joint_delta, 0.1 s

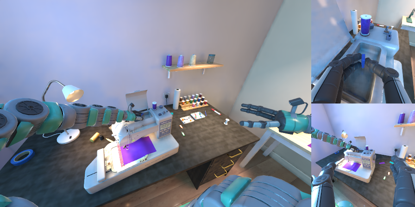R joints 78 1 27 25 20 35 -8, 249 -475 498, 79 57 -21, 57 -82 -7, 126, tips 0 -75 146, 12 74 147, -12 74 147. L joints -22 5 23 29 36 5 -11, 621 -101 293, 41 -75 -51, -88 -47 -2, 4, tips 0 11 146, 12 -10 147, -12 -10 147. Camera 36 -26 763, 81 -25 -53, -29 -96 0

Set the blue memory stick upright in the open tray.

L500500500500500500500502t500501500i500499500m500499500
